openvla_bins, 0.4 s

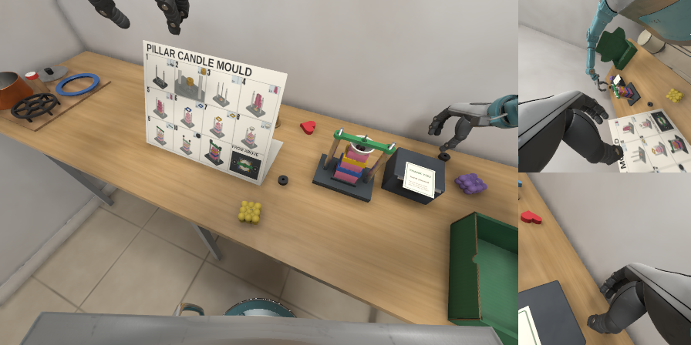R 489 -91 568, 0 59 81, 7 -81 58, 45, tips 15 17 125, 21 77 125, 4 77 125. L -141 -193 263, 4 14 99, -99 -8 6, 54, tips 15 -12 124, 21 -81 125, 4 -82 125. Base. Head 2 54. Camera 521, 0 -58 -81

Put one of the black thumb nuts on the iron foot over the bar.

186 137 162 127 114 108 120 128 128 128 128 128 128 128 128 128 128 128 128 128 128 128 142 128 128 128 128 128 128 128 128 128 128 128 128 128 128
